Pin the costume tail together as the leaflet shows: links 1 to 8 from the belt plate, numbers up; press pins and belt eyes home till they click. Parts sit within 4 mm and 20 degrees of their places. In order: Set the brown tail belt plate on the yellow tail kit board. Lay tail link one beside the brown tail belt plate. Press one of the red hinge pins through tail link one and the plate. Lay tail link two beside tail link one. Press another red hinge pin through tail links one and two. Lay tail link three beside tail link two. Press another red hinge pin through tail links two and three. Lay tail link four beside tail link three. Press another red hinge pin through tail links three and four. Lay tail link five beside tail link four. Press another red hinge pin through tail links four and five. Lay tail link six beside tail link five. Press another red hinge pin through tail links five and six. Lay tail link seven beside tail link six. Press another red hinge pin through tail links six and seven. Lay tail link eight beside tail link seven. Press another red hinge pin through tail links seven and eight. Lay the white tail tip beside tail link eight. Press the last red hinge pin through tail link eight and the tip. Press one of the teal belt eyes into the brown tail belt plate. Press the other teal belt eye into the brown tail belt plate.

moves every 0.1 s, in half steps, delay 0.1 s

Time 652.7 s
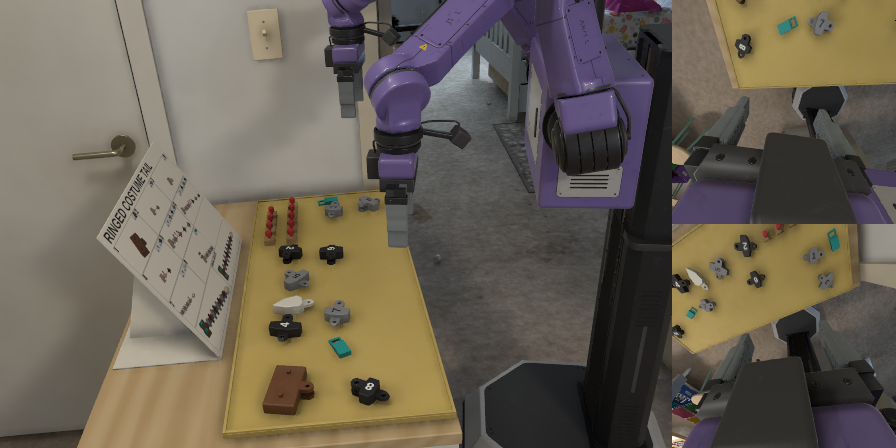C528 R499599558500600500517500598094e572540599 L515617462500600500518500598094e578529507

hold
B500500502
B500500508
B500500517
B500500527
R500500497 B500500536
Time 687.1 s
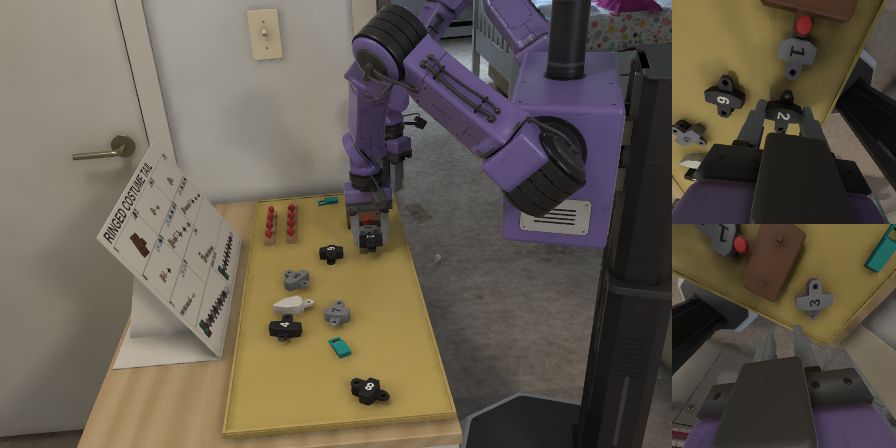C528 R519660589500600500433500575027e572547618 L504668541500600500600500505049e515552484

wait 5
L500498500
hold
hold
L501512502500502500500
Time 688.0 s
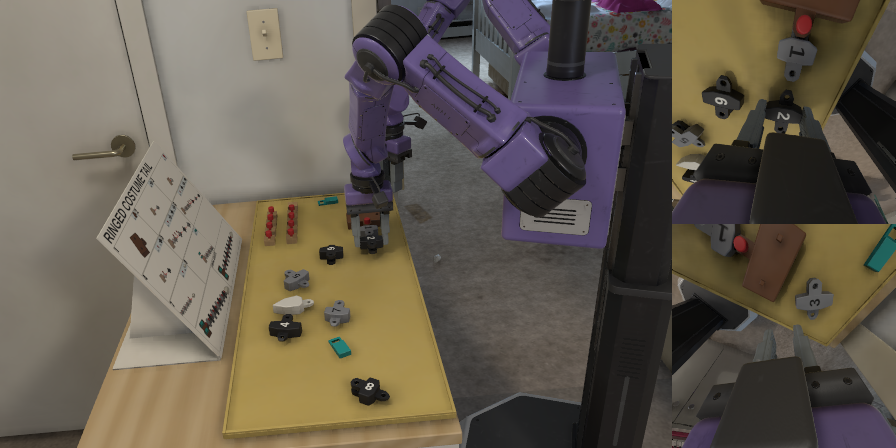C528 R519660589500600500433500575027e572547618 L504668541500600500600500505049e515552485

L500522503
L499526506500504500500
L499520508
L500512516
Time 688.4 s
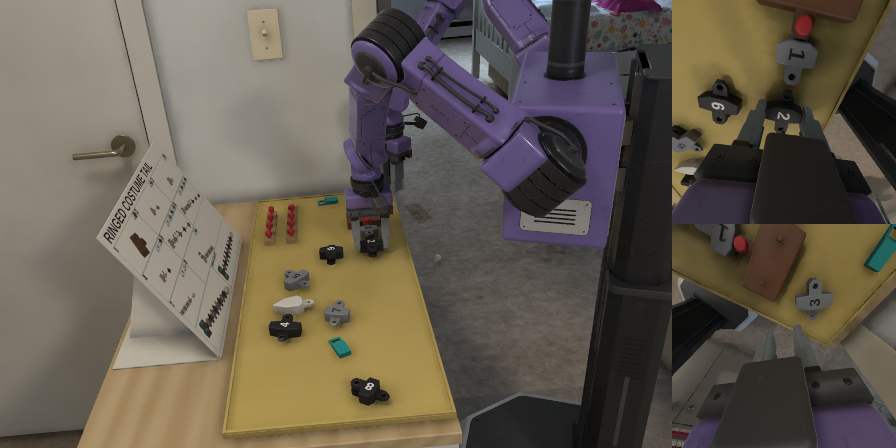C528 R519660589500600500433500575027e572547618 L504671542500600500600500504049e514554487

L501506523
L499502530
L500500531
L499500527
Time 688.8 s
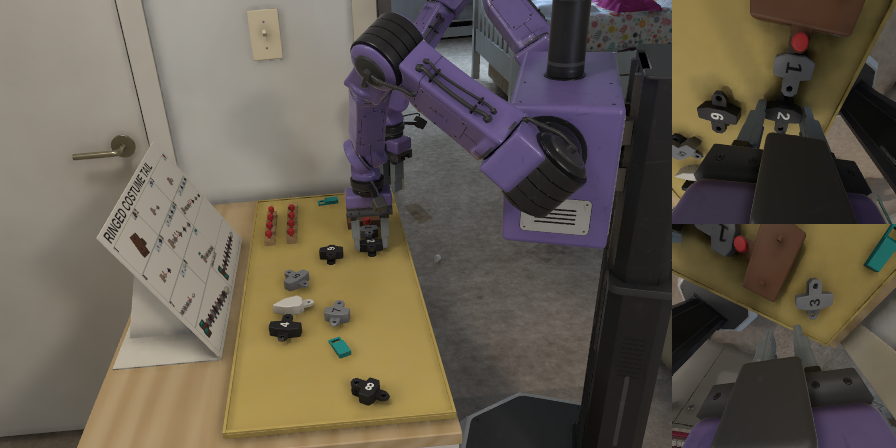C528 R519660589500600500433500575027e572547618 L504672545500600500600500503049e514555489

L500500518
L499500511
L499500506500500500510
hold
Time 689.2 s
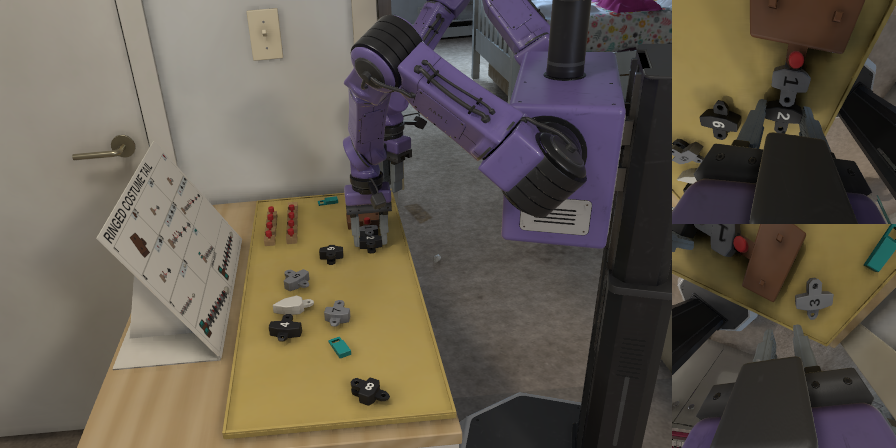C528 R519660589500600500433500575027e572547618 L504672548500600500600500503049e514557491

hold
hold
L500498500
L500484500
L500468500
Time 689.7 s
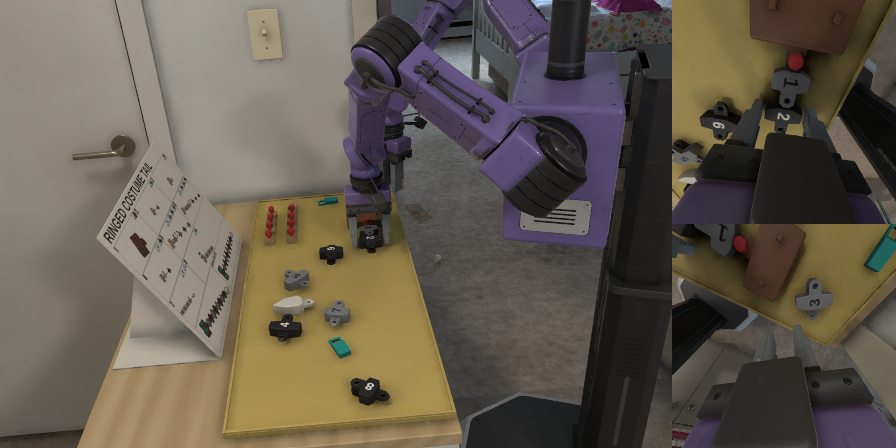C528 R519660589500600500433500575027e572547618 L504672549500600500600500503059e514557491

L500450500
L502440499
L500448500e505476472
L500462500
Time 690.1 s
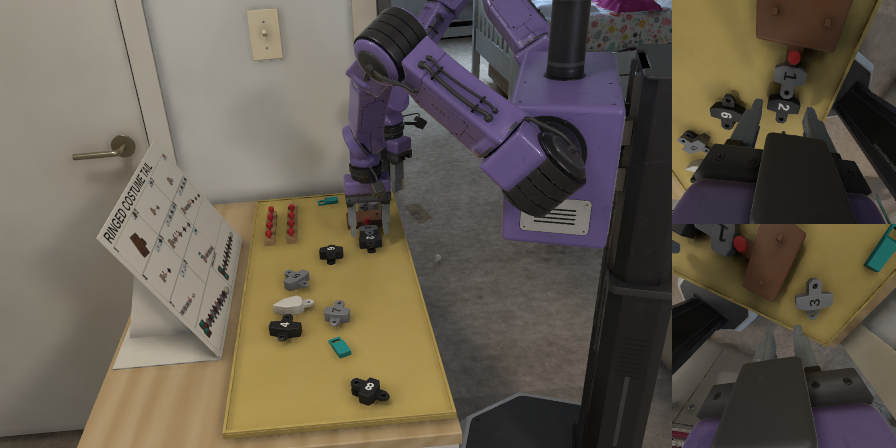C528 R519660589500600500433500575027e572547618 L504665549500600500600500503059e515554489

hold
L500492500
hold
hold
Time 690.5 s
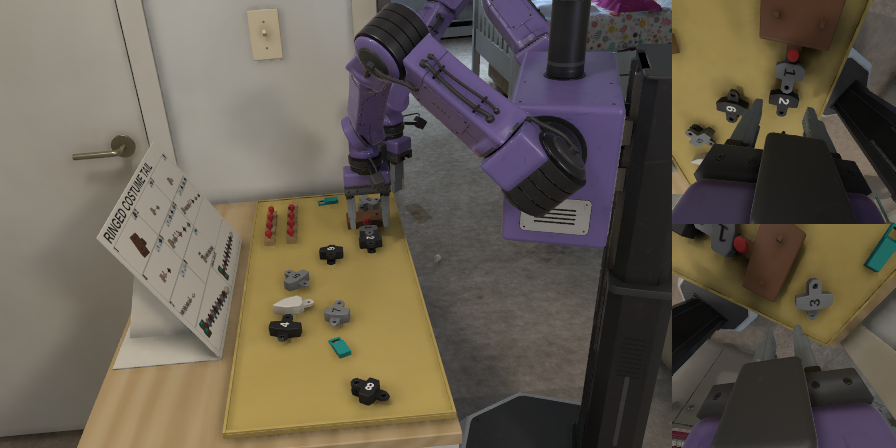C528 R519660589500600500433500575027e572547618 L504662549500600500600500504059e516552486

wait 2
B500500504
B500500518
R499500498 L499500498 B500500538
B500500555
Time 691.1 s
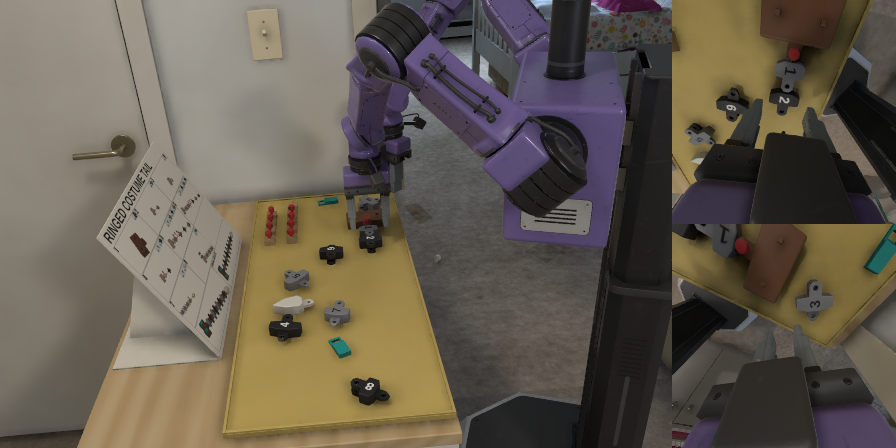C528 R518660588500600500432500574027e571547618 L504662547500600499600500505059e516552485

R498498494 L498500494 B500500564
B500500564
L502498499500498500500 B500500555
R501500502 B500500538
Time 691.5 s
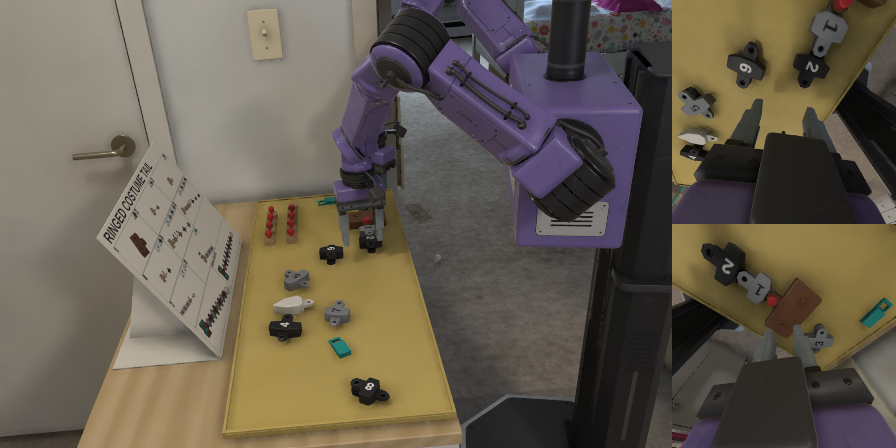C528 R507660573500600500421500562027e554547611 L499662530500600500598500521059e522552471

B500500518
L501500504500500500500
R501500504
hold
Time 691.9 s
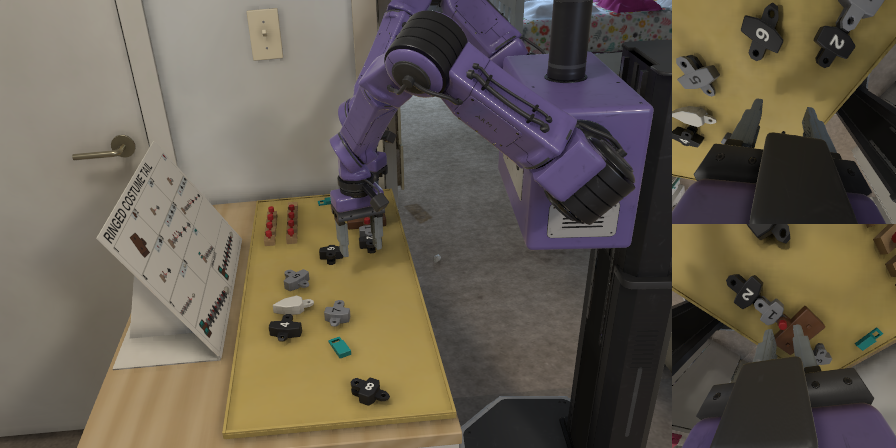C528 R503660566500600500417500556027e547547607 L499661523500600500596500529059e525551466

hold
hold
R494500502500504500500
R482500507500510500500
